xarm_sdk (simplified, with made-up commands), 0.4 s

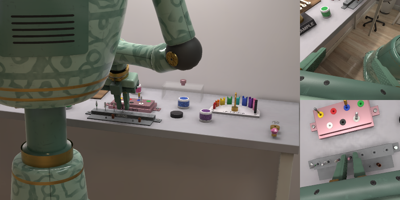R 336 -253 42, 33 -18 -93, -49 -87 -1, 15. L 333 148 61, 9 -77 -63, -98 5 -20, 110. Base. Camera -1160 29 554, 92 -23 -31, -24 -97 2
right.set_servo_cartesian([336.0, -253.0, 41.7, -179.7, -22.1, -29.5])
right.set_gripper_position(114)
left.set_servo_cartesian([333.5, 147.7, 60.6, -162.5, -48.8, -106.2])
left.set_gripper_position(850)
base.move(0.0, 0.0, 0.0)

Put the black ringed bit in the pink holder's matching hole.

right.set_servo_cartesian([336.1, -253.0, 40.9, -179.6, -22.0, -29.5])
right.set_gripper_position(0)
left.set_servo_cartesian([333.6, 147.7, 60.5, -162.5, -48.8, -106.2])
base.move(-0.1, 0.0, 0.0)
